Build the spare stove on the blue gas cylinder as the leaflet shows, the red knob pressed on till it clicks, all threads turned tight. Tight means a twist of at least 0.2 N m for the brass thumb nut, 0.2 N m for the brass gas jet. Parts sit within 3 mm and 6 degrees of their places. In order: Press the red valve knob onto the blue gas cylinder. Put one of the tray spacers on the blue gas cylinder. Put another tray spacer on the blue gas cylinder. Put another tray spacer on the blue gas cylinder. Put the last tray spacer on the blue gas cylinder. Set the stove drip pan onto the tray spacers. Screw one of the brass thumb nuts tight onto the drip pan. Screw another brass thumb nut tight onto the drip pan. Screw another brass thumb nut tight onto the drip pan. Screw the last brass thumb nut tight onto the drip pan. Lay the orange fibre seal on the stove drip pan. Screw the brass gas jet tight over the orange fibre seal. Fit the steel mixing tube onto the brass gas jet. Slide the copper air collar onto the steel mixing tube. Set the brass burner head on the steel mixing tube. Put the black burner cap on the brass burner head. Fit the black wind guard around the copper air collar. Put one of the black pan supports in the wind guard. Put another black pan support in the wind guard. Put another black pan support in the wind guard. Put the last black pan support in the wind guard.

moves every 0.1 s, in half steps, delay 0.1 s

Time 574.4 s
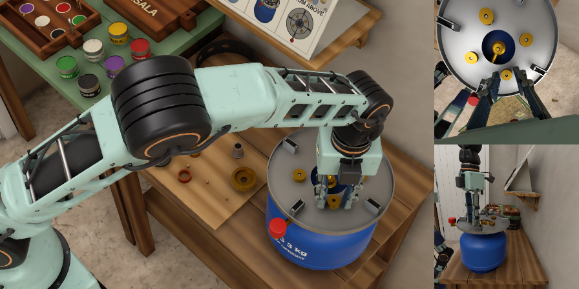C555 R549743386499600500600501506034e482628350

R500500500500382500500e513516461
R500500500500382500500
R500502500500382500500
R500500500500390500466
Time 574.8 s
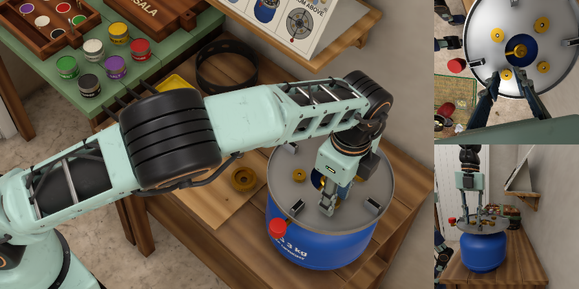C555 R549743386500600500558500582034e485631342

R500500500500432500500
R500500500500476500500
hold
hold
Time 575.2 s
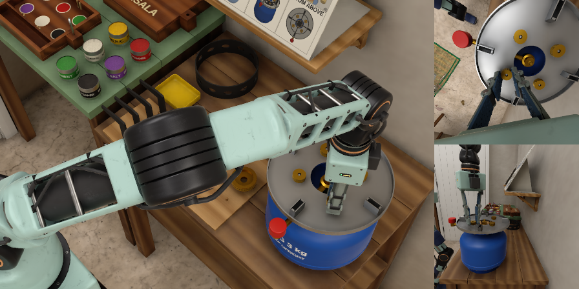C555 R549743386500600500519500598024e486633338

hold
R500500500501550502500
R500500500500600500500
R500500500500618500500
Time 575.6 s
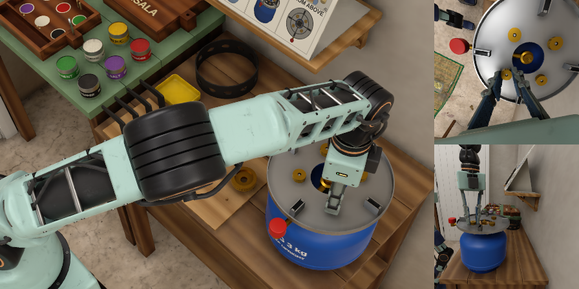C555 R549743386499600501544500590024e486633339

R500500500500616500500
R500500500500616500500e490488530
R500500500498616501500
R500500500498616501500
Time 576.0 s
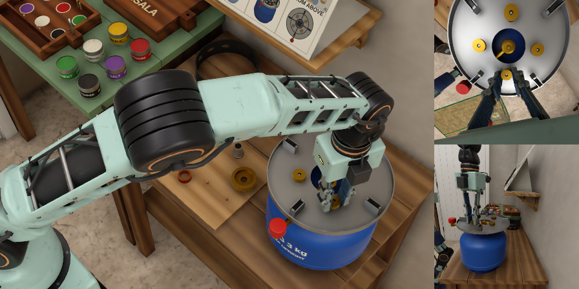C555 R549743386499600501599501512024e483629348

R501500502498618501500
R501500502500620500500
R501500502500620500500
R501500502500618500500
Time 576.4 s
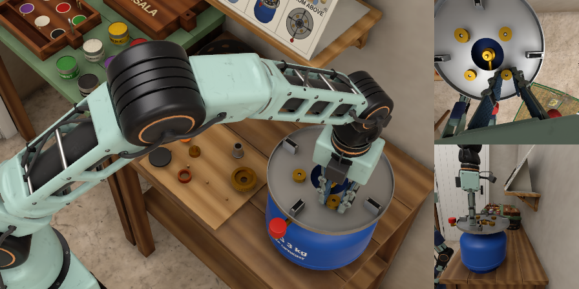C555 R549743386499600501579501439024e481627354

R500500500500618500500
R500500500499616498500e494496528
R502500499500618500500
R502500499500616500500
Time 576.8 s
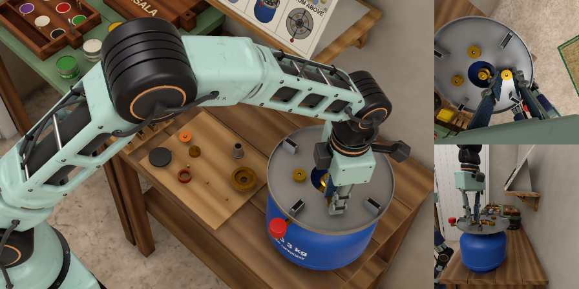C555 R549743386499600500502500400024e479626361

R502500499498618501500
R502500499497618499500
R500500500497616499500
R500500500500618500500
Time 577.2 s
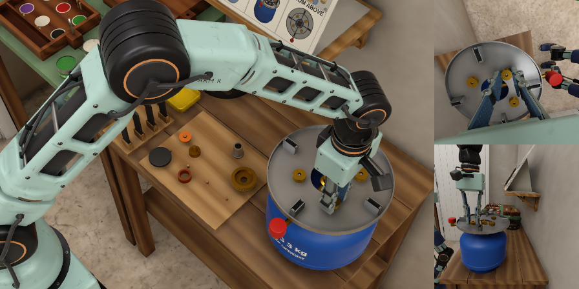C555 R549743386499600500417500445024e476625370

R500500500500618500500
R500500500498618501500
R500500500498616501500
R500500500498618501500
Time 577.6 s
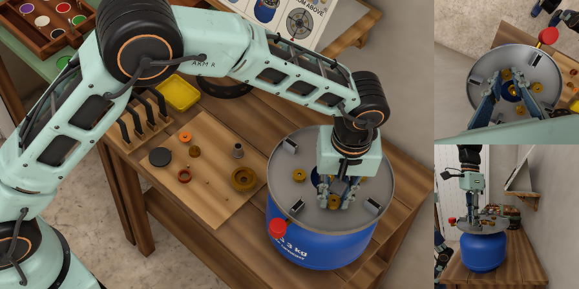C555 R549743386499600500402499520024e475626375

R500500500500608500510e495506526
R500500500500570500500
hold
R499502498498502501500
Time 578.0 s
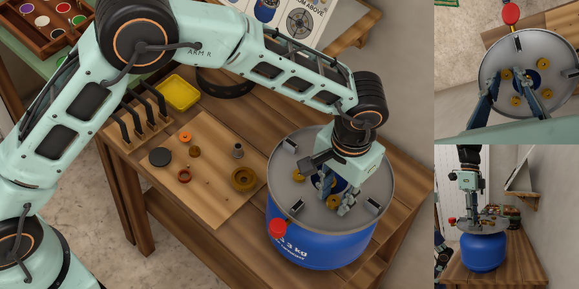C555 R549743386500600500433499574034e473627381

R499500498498492501500
R500500500500450500500
R500500500500406500500
R500500500500386500500
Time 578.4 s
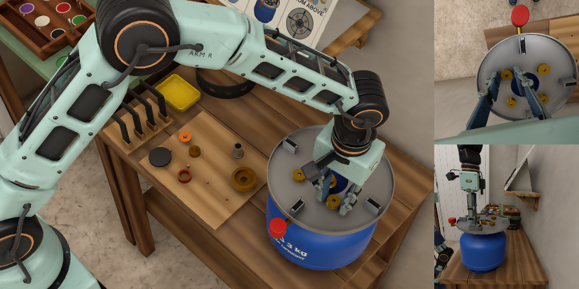C555 R549743386499600500416500554034e474627380

R500500500500384500500
R500500500500384500500
R500500500500382500500
R500500500500382500500e510496460
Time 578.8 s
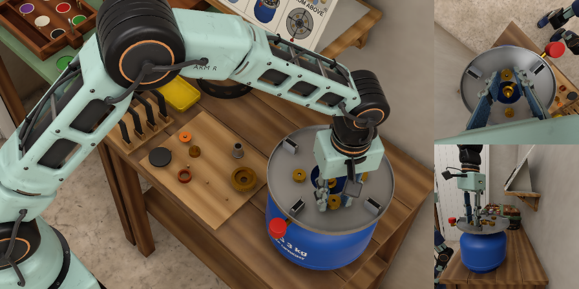C555 R549743386500600499405499470034e475626373

R500500500501380502500
R500500500501382502500
R500500500500384500500
R500500500500382500500
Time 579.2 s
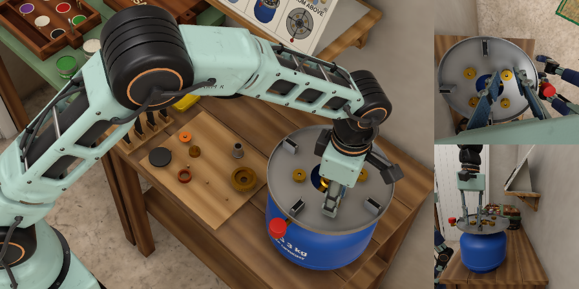C555 R549744386499600500464499407034e478625365

R500500500501382502500
R500500500501384502500
R500500500500382500500
R500500500500384500500
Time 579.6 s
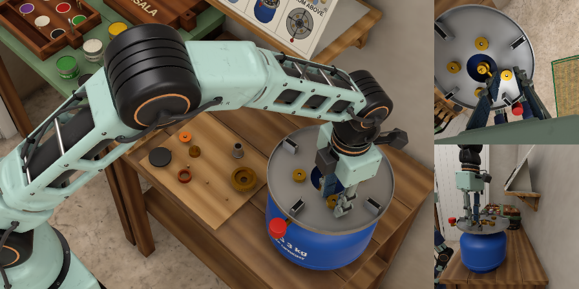C555 R549743386499600500551500414034e480626359

R500502500500384500500e513510461
R500502500501384502500
R499500498501382502500
R500500500500384500500
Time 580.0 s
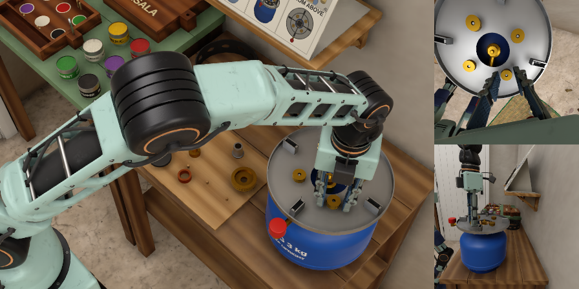C555 R549744386499600500599501485034e482628351

R500500500500382500500
R500500500500382500500
R500500500500384500500
R500500500500382500500
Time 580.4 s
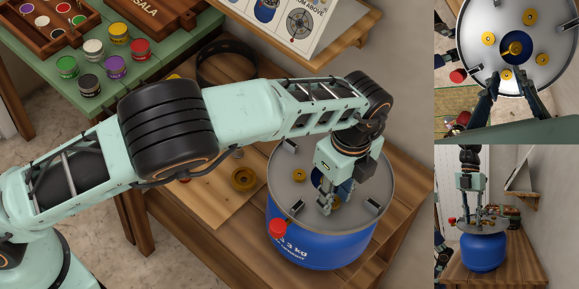C555 R549743386499600500574500567034e484630344

R500500500501392502466e514520465
R500500500501430502500
R500502500500476500500
hold
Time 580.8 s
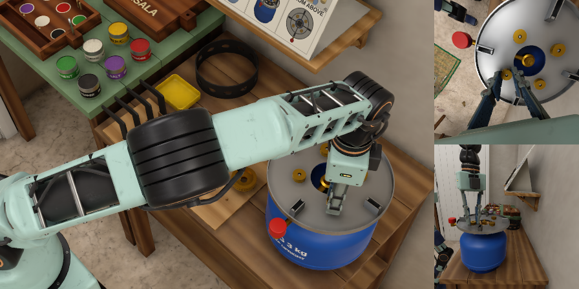C555 R549743386499600500519500598025e487634338

hold
hold
R500500500500544500500
R500500500500588500500
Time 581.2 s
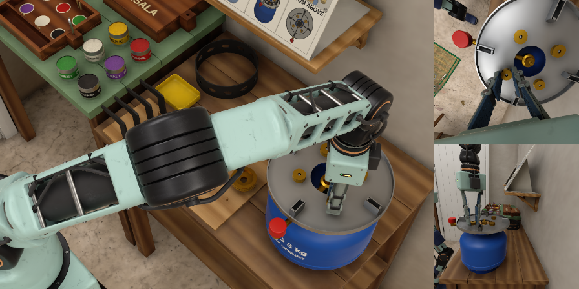C555 R549743386499600500523500597024e487634338

R500500500500604500500
R500500500500604500500
R500500500500604500500
R500500500499604498500
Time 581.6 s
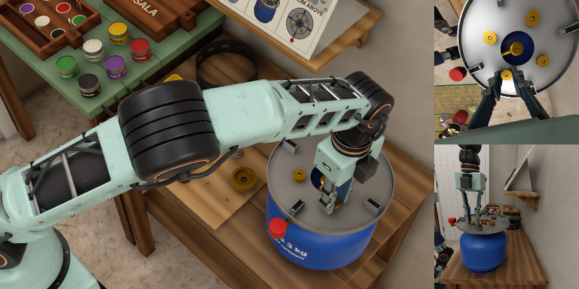C555 R549743386499600501585501553024e485630344

R500500500499602498500e490490525
R500500500500604500500
R500500500500604500500
R500500500500602500500
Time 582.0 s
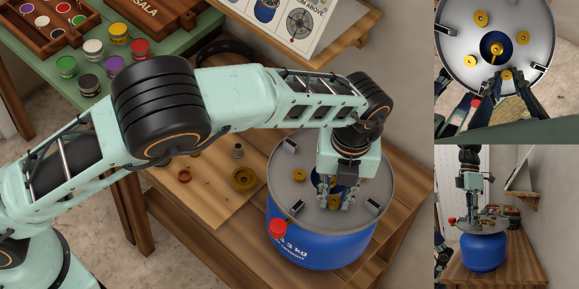C555 R549743386499600501598501478024e482628350

R500500500500606500500
R500500500500604500500
R500500500498602501500
R500500500498602501500
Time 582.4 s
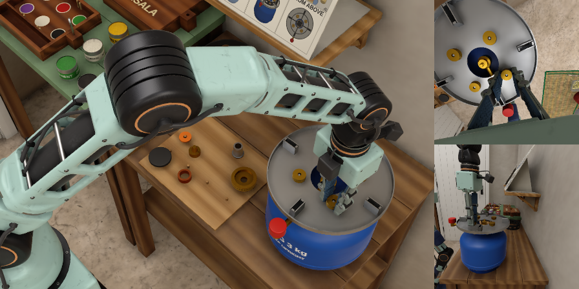C555 R549744386500600501553501415024e480626356

R500500500500604500500
R500500500499600498500
R500500500500574500500
R500500500500548500500
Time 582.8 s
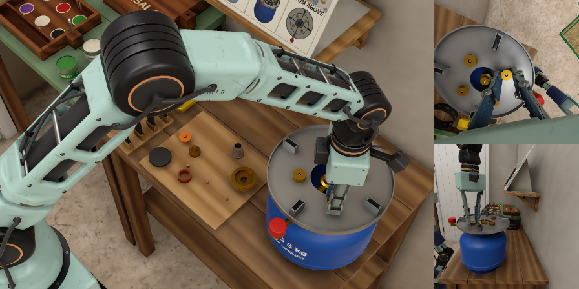C555 R549744386500600500481500402024e478625363

R500500500500538500500
R500500500500536500500
R500500500500538500500
R500500500500536500500
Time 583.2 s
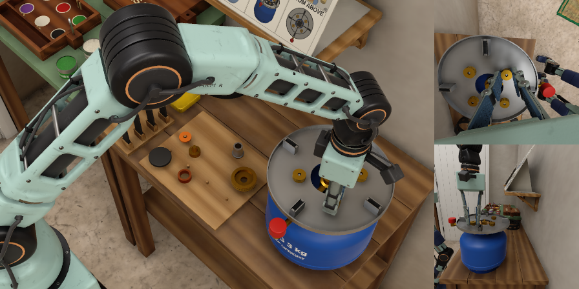C555 R549744386499600500453500412024e477625366

R500500500500536500500
R500500500500538500500e500500504
R500500500500538500500
R500500500500536500500
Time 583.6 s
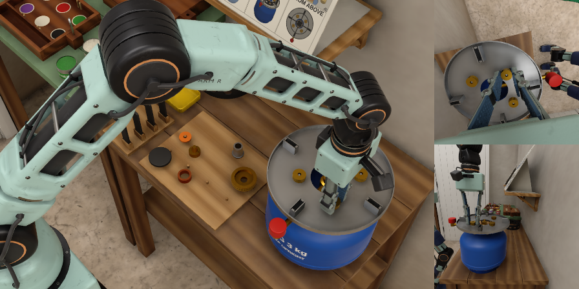C555 R549744386499600500430500429024e477625368

R500500500500536500500
R500500500500536500500
R500500500500528500500
R500500500498518501500
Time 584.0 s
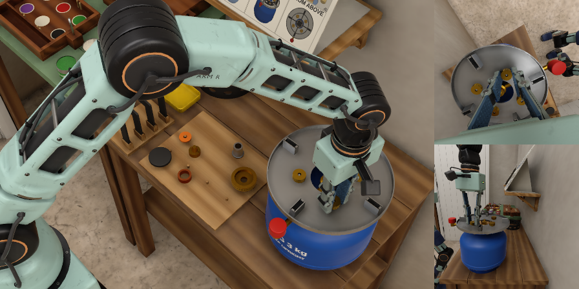C555 R549744386499600500413500451024e476625370

R500500500500512500500
R500500500500512500500
R500500500500514500500
R500500500500514500500
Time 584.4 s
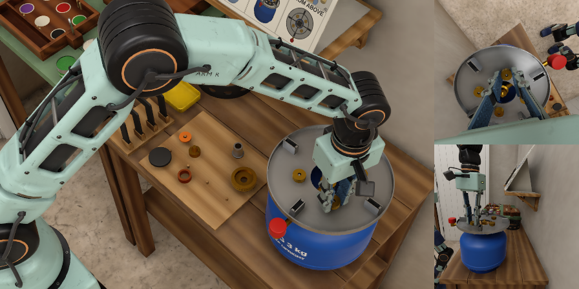C555 R549744386499600500409499458024e476626371

R500500500500512500500
R500500500500512500500
R500500500500514500500
R500500500500498500500
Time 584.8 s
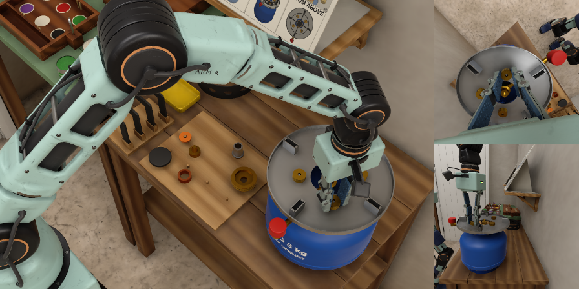C555 R549744386499600500406499466024e476626371

hold
hold
hold
hold
R500500500500516500500
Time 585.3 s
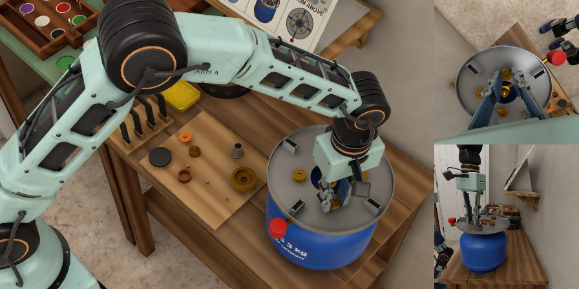C555 R549744386499600500406499465024e476626371

R500500500500534500500
R500500500500540500500
R500500500500542500500
R500500500500542500500
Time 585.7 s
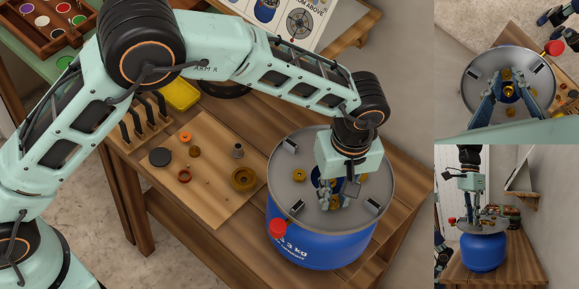C555 R549744386499600500401499486024e476626373

R500500500500542500500
R500500500498540501500
R499500498498536501510
R498500501500522500500
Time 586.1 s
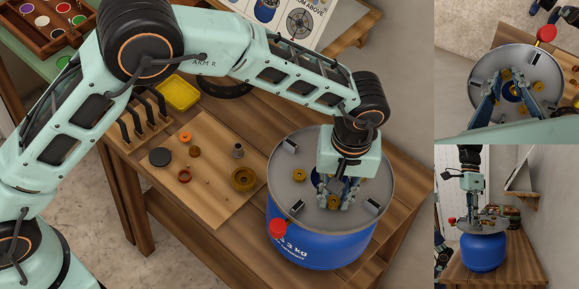C555 R549744385499600500401499517024e475626376

R500500500500508500500
hold
R500496500
R498478501
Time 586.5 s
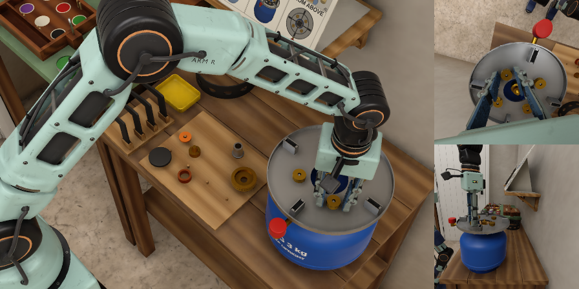C555 R549744386499600500403499524035e475626377

R495460504
R478458521500494500500
R459464544500488500500
R438476562500484500500
